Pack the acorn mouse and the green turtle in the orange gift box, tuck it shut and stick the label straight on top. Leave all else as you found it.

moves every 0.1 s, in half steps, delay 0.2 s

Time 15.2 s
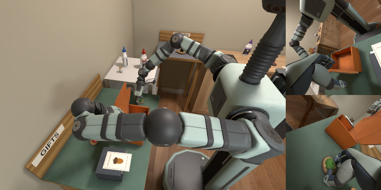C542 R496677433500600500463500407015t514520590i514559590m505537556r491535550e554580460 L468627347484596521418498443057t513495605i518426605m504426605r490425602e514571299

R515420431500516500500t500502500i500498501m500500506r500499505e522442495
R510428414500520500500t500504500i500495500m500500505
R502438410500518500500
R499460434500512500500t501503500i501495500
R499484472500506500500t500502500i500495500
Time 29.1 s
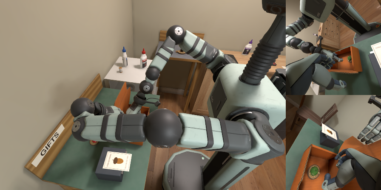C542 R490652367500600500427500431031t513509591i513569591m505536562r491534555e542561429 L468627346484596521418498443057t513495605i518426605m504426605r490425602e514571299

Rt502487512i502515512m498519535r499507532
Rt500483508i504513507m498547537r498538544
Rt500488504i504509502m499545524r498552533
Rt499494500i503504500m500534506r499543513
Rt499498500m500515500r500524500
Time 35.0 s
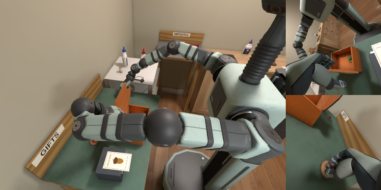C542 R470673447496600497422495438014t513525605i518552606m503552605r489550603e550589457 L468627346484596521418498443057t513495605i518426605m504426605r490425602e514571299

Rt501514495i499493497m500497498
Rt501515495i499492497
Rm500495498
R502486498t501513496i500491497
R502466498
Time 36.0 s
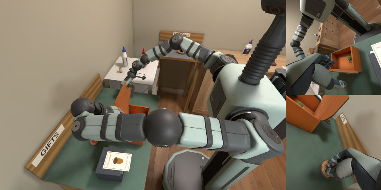C542 R475665444496600497422495438011t513528604i518551605m503551605r489546603e555580461 L468627347484596521418498443057t513495605i518426605m504426605r490425602e514571299

R579460429
R565464431500496498500
R547472438
R531476435500496500500
R521476423500496500500
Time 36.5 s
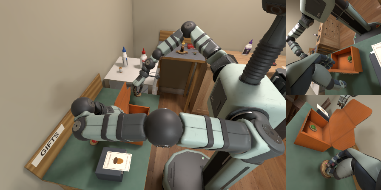C542 R495654428496600497424495436011t513528604i518551605m503551605r489546603e569565466 L469627347484596521418498443057t513495605i518426605m504426605r490425602e514571299

R508480408e467484469
R495488396498496500500
R486500399
R480514413500496500500
R481530431
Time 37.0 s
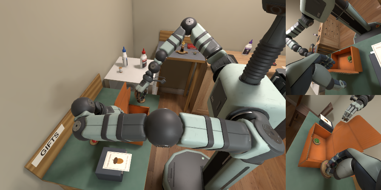C542 R499649406496600497426495433011t513528604i518551605m503551605r489546603e564560459 L469627347484596521418498443057t513495605i518426605m504426605r490425602e514571299

R485544441500498500500
R488562457498498500500
R493584478
R498586492
R502564498
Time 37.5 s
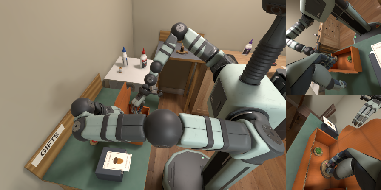C542 R495656388496600497427495432011t513528604i518551605m503551605r489546603e549565446 L468627346484596521418498443057t513495605i518426605m504426605r490425602e514571299

R504536500
R504514500
hold
hold
hold
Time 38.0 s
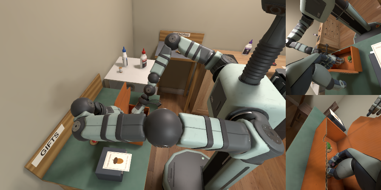C542 R494673386496600496427495431010t513528604i518551605m503551605r489546603e543575444 L468627346484596521418498443057t513495605i518426605m504426605r490425602e514571299

hold
Rt501510497i499493498m501496499
Rt500503499i500498499m500499499
R502498502t500499500i500501500m500501500
Rr500501500
Rt500499500i500501500m500501500r500502500
Ri500501500m500501500r500502500
Rt500497500i500503500m500503500r500504500
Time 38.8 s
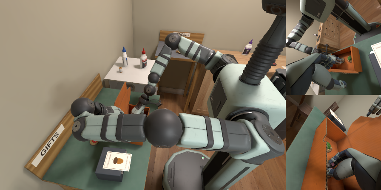C542 R494673386496600496427495431014t513526604i518552605m503553605r489547603e544575444 L468627346484596521418498443057t513495605i518426605m504426605r490425602e514571299

Rt500494500i500506500m500506500r500508500
Rt500491500i500509500m500509500r500510500
Rt500489500i500511500m500511500r500512500
Rt500489500i500511500m500512500r500514500
Rt500488500i500511500m500511500r500512500
Rt500491500i500508500m500508500r500512499
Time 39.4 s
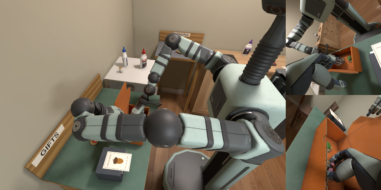C542 R494673386496600496427495431032t513517604i518562605m503562605r489558603e544575444 L468627346484596521418498443057t513495605i518426605m504426605r490425602e514571299

hold
hold
hold
hold
hold
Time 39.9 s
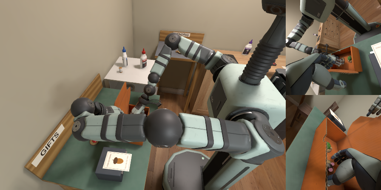C542 R494673386496600496427495431056t512504605i518573605m503574605r489574602e544575444 L468627346484596521418498443057t513495605i518426605m504426605r490425602e514571299

R502494500
R502474500e506488504
R502448500e514470507
R502422500502498502500e524450507
R502410504502494502500
R502428510502486502500
R501450518502476504500
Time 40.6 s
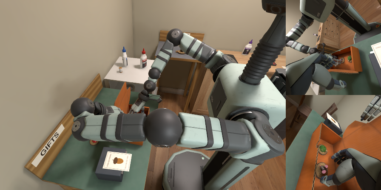C542 R494663386496600496428495431056t512504605i518573605m503574605r489574602e547568446 L468627346484596521418498443057t513495605i518426605m504426605r490425602e514571299

R501464526502468506500
R501464528504464508500
R501462530504464508500
R501460528504464508500
R501462528504464506500
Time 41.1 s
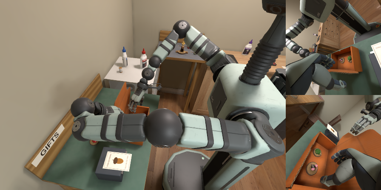C542 R494650391493600497443493418056t512504605i518573605m503574605r489574602e554560450 L468627346484596521418498443057t513495605i518426605m504426605r490425602e514571299

R499464528504462506500
R499464528504462508500
R499466528504464508500
R497466528502464508500
R497468526504464506500
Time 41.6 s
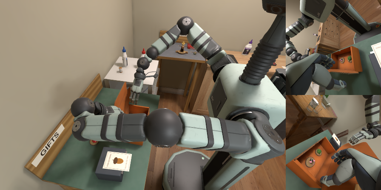C542 R493639399486599496478493403056t512504605i518573605m503574605r489574602e558556451 L468627346484596521418498443057t513495605i518426605m504426605r490425602e514571299

R495468526504464506500
R493470526504464508500
R491476526504464508500
R487478525504464508500
R483482525504464506500
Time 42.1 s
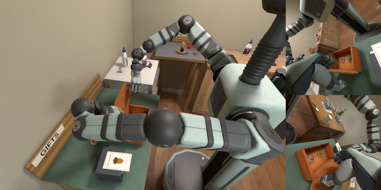C542 R491631406481598494509495401056t512504605i518573605m503574605r489574602e558555450 L468627346484596521418498443057t513495605i518426605m504426605r490425602e514571299

R479486525504464506500
R475492523504464506500
R475496519502468506500
R485498511502480506500
hold
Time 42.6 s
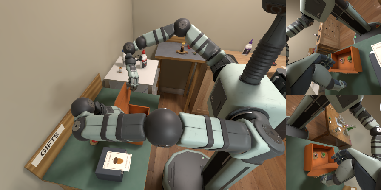C542 R485626413477597489545501411056t512504605i518573605m503574605r489574602e552558444 L468627346484596521418498443057t513495605i518426605m504426605r490425602e514571299

hold
R504498498500500500500
R502500500
hold
hold
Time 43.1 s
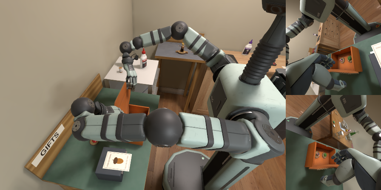C542 R483626415476596488553502415056t512504605i518573605m503574605r489574602e549560443 L469627346484596521418498443057t513495605i518426605m504426605r490425602e514571299

hold
L508498498
L510498498
hold
hold
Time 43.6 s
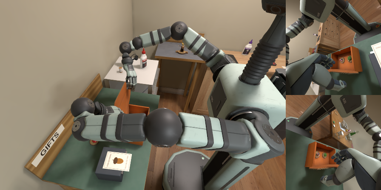C542 R483626415476596488553502415056t512504605i518573605m503574605r489574602e549560443 L469627346484596521418498443057t513495605i518426605m504426605r490425602e514570299

hold
R502512496t500503500i500498500m500497500r500497500 L506510500t500498500i500502500m500503500r500503500
R502526494t500505500i500495500m500495500r500494500 L508524502t500496500i500504500m500505500r500505500
R502538492t500505500 L508536504t500496500i500504500m500505500r500505500
R502544490t500505500i500495500m500495500r500495500 L508540506t500496500i500504500m500505500r500505500
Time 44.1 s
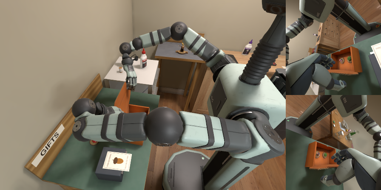C542 R482628414476596488553502415054t513506605i518572605m503572605r489573602e549561442 L469629346484596521418498443055t513494605i518427605m504427605r490427602e514570300

R502540490t500504500i500495500m500495500r500495500 L508536506t500496500i500505500m500505500r500505500
R504530492498502500500t500504500i500495500m500495500r500495500 L508528502500498498500t500496500i500505500m500505500r500505500
R508514496494514496500t500504500i500495500m500495500r500495500 L510514498504486494500t500496500i500505500m500505500r500505500
R512502497490528494500t500504500i500495500m500495500r500495500 L514502499506472490500t500496500i500505500m500505500r500505500
R516494497486534493500t500504500i500494500m500495500r500495500 L518494497509466488500t500496500i500505500m500505500r500505500
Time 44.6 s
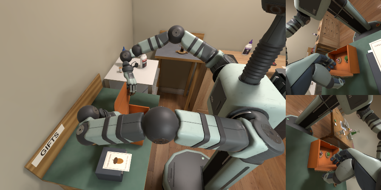C542 R482637412476596487553502415040t513512605i518565605m503565605r489565602e546565442 L470637348484597521418499443042t513489605i518433606m504434605r490434602e513573303

R520494495486536491500t500499500i500494500m500495500r500501500 L522494497509464488500t500499500i500506500m500505500r500505500
R520494493486536491500i500494500m500495500 L524496499509464486500t500501500i500506500m500505500r499500500
R520496489486536491500i500494500m500495500r500501500e528508539 L524498503509466486500i500506500m500505500r500499500
R519496485486536491500i500494500m500495500e528510537 L524498505507466486500i500506500m500505500
R519496481488534489500i500494500m500495500e525508531 L526498509507464486500i500506500m500505500
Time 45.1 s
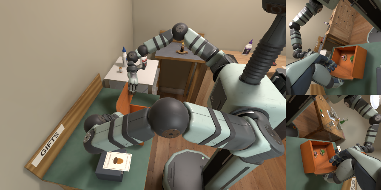C542 R487637411479596483522487403030t511513605i518555606m503557605r490564602e552564451 L475637348489596524442513420032t511487605i517443606m504443605r489438603e517564301

R517496477490534492500i500494500m500495500 L525498515507464488500i500506500m500505500
R515498473492536494500i500494500m500495500r500501500 L525498519504464490500i500506500m500505500
R509498468496538496500i500494500m500495500 L523500525502464494500i500506500m500505500
R505500466498538498500i500494499m500495500 L521500529500464498500i500507500m500505500
R501500468500536500500m500495500 L515500527500462500500m500505500
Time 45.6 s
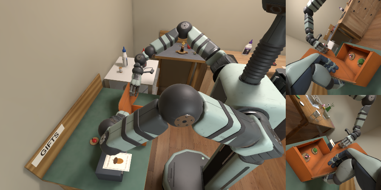C542 R490637406481596480492478403026t511510605i518547606m503550605r490563602e560565459 L480637351491596526470522407027t511490605i518451606m504450605r490438602e522554302

R499500472500536502500m500499500 L511500524502462502500r499500500
R497500476500538506500t502512499i499496499m501499499r500499500 L507500522502462504500t502488499i500505498m500501499r500501500
R497500480500538508500t503520497i499492497m501498498r500498500 L503498518502462506500t502481497i499508496m500502498r500502499
R495500482500538508500t503523495i499490495m500496497r500498500 L503498518504464508500t503477495i499509495m500503497r500503499
R495498484500538508500m500497498r500498500 L503498520506464508500t503482496
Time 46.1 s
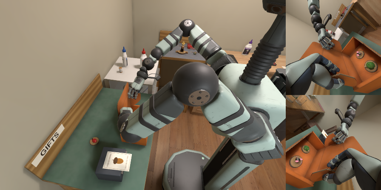C542 R490637398473596488456477413016t511514604i518540605m504545605r490562602e563562460 L483638357481596521507522403016t511487604i517460605m504456605r490439602e528545308

R493498484500536510500t502514496i499494497m500495499r500498500 L501498518508464508500t502485496i500506498m500505499
R493498484498534510500r499498500 L501496518508466508500t503488497i499508497r500501500
R497498488498522506500t503513497i498492496m500496500r499498500 L501498512504478506500t503487497i500510495m500505500
Rt504514497i499490495m500496500 Lt504486496i500511494m500505499
R500498496500500502500t505515496m500496499r499500500 L502498504502500500500t504484496
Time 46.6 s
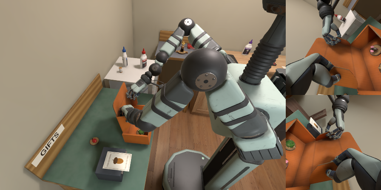C542 R488637395464593497432472432000t510525603i516536603m504539603r490557602e562560458 L482638361468593517536528411000t511475603i517464603m504461603r490443601e534541315

Rt505516495m501495498 Lt504483495i499509495
Rt506517495 Lt505483495m501504498
R502500496500496500500t504513497i499493497m500497499 L502498502500504498500t504487497i499507497m501503499r499500501
R506500506502486496500t501505499i499498499m499499500 L502498492498514496500t501496499i500502499m501501500r499500500
R511500517502472492500t500500499i500501500m499501500 L503498482496528494500t500501500i500501500m500500499r500499500
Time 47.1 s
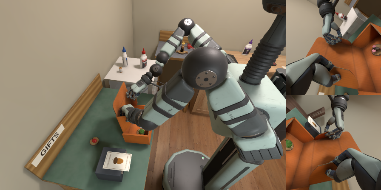C542 R488637395463593498432471433000t510524603i517535603m504537604r490556601e562560458 L482638361467593516537528411000t511475603i517465603m503462604r490444601e534540316

R511500524502466490500t500500499r500501500 L499498474496534492500i500499500m500499500
R507498528500464490500t501500500m500501500 L493498470496536492500t501500500i500496501m499498500r501498500
R501498530500464492500t501500500i501503501m500502499r501502500 L489498470496536494500i500496501
R499498528500464494500t501498500i501506502m500504499r500504500e496516506 L487498473496536494500t501502499i500494500m499497499r500497500
R497498522500466494500t502495500i501513503m499511500r500507500e488518501 L487498479498534494500t502505500i501487502m499490500r500493500
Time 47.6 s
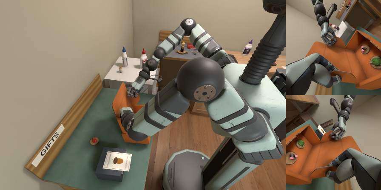C542 R490637401471595490450476417002t509521603i517533602m503539604r490558602e565561461 L482637356478595520513524404003t510479604i517466602m502460605r490442601e531543309

R497494518498472494500t503491501i501518504m499517501r500510500e486512495 L489492483498530496500t503509500i501481503m500484500r500490501
R507474514500482498500t503489501i500520501m501518500r500511500e502494498 L501472482500518498500t503511501i501481502m501479501r500488501
R519452513t502490501i500518501m501516501r500512500 L513452479t501511501i500481501m501485501r500490500
R527438513t501490500i500518500m501512501r500511500 L519440477500500500500t500510501i500484500m500487501r500490500
R527444513t500490500i500516500m500511501r500510500 L519442479t500510500i500486500m501489500r500488500
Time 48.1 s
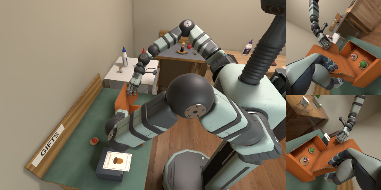C542 R489635406478596484470478407028t512513604i518550605m502556604r490569602e564563462 L479635351487596523491522403028t512487604i518448605m502445604r490431602e526548303

R516466507t500489500i500514500m500510500r500511500 L511466488t500510500i500488500m501488500r500488500
R502490502500500498500t500489500i500512500m500511500r500511500 L502490496t500511499i500488500m501488500r500490500
Rt500490499i500511500m500511500 Lt500510499i500488500m500489500r500494500
Ri500511500m500511500 Lt500507499i500490500m500489500
Rt500497499i500509499m500511500 Li500490499m500489500
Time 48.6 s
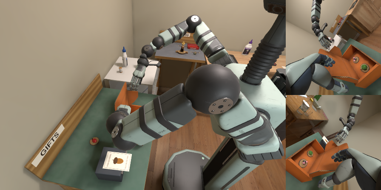C542 R494624408479596484471478407070t513494604i518576606m503577605r490588602e571558463 L482624347487596523490522403070t512505604i518423606m503423605r490412602e532542300

Ri500507499
R506496500 L504496498
R504498500
hold
R502498498
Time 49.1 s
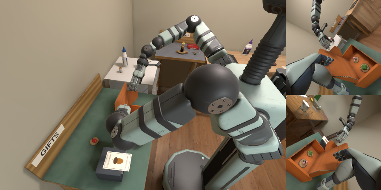C542 R494624408479596484471478407080t513490603i518588605m503589605r490590602e571558463 L482624347487596523490522403081t512510603i518412605m503410605r490410602e532541299

hold
R504498498
hold
R502502510496504494500 L498500490500496494500
R501506530491512486500 L491506472503488482500
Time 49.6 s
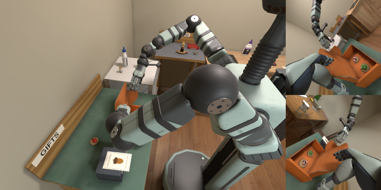C542 R494624408479596484471478407080t513490603i518589604m503589605r490590602e572558463 L482624347487596523491522403081t512511603i518412605m503410605r490410602e532541299

R496512542485516477500 L482512461503484472500
R490512540483518475500 L475512465503482470500
R483512533485518475500 L469512475505482470500
R477514527485518473500 L469514483505482470500
R473514519485518473500 L468514493503482470500
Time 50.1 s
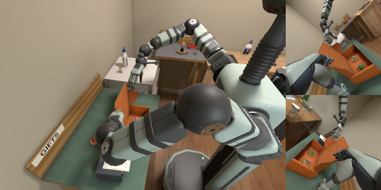C542 R492627417493597475455475414080t513490603i518589604m503589605r490590602e571562466 L478627340504597525507525403081t512511603i518412605m503410605r490410602e528547292

R472516511483518475500 L468516503503480472500
R472518501483518475500 L473518513503480472500
R472518491485518475500 L479518521503482470500
R473518479485518475500 L485518529503482470500
R473520469485518475500 L490522536505482472500
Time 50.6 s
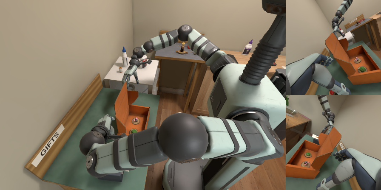C542 R485631419511592461436477427080t513490603i518589604m503589605r490590602e564570465 L470631341525592531531523408081t512511603i518412605m503410605r490410602e521560286

R476522461485518475500 L494522544505482472500
R480522457483518475500 L500522548503482472500
R485516465487514481500 L504518538503486478500
R495506484 L505508518502492490500
hold
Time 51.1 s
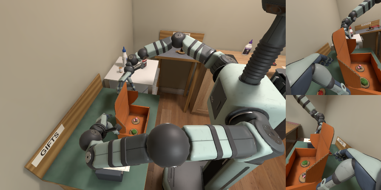C542 R479636411523582448421484440080t513490603i518589604m503589605r490590602e555579461 L468636350542582540549516415081t512511603i518412605m503410605r490410602e516571288

R506498498 L504496498
hold
Rt500504501i500497501r500499500 L502498500t500495501i500501500m500501500
R512500493500502500500t500509501i500492501m500496500r500495500 L512500503t500492502i500504501m500504500r500504500
R529502481500504500500t500512501i500489501m500493500r500492500 L528500505500498500500t500489501i500507500m500508500r500507500
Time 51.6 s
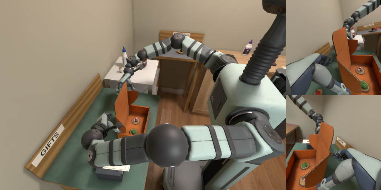C542 R478637408524580445419485443080t513490603i518589604m503589605r490590602e554581460 L468637353544579542553515417081t512511603i518412605m503410605r490410602e515572289

R531500477498508500500t500512500i500488500m500490500r500490500 L536498510500492500500t500489500i500507499m500510500r500510500
R525498475496514502500t500511500i500489500m500489500r500490500 L533498513502486500500t500490500i500506499m500511500r500510500
R515500477496516502500t500511500i500490500m500489500r500490500 L523500515504484500500t500490500i500507499m500511500r500511500
R509500478498516502500t500511500i500500501m500489500r500489500e510510510 L517500515504482498500t500489500i500508500m500511500r500511500
R505500480496518500500t501512500i500503500m500489500r500489500 L511500513504480498500t501488500i500510500m500511500r500511500
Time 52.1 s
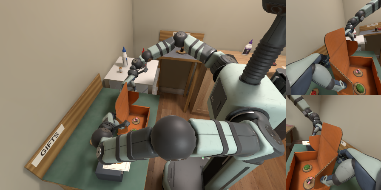C542 R483638403520579442415484450056t512506604i518572605m503577605r490577602e558579464 L474638356541579546559516421059t512496605i518424605m503423605r490423603e517565289

R505498482496522500500t501500500m500489500r500489500 L509500512504480500500t501502500i500499500m500511500r500511500
R503498486496524502500m500489500r500489500 L509500512504480500500i500497500m500511500r500511500
R501498486494522502500i500501500m500489500r500489500 L507498514504478500500m500511500r500511500
R499500486494522502500m500489500r500489500 L503500512506476498500m500511500r500511500
R497500488496522502500t502505500i500497500m500500499r500503500 L501500512506478498500t501496500i500503500m500500499r500498499
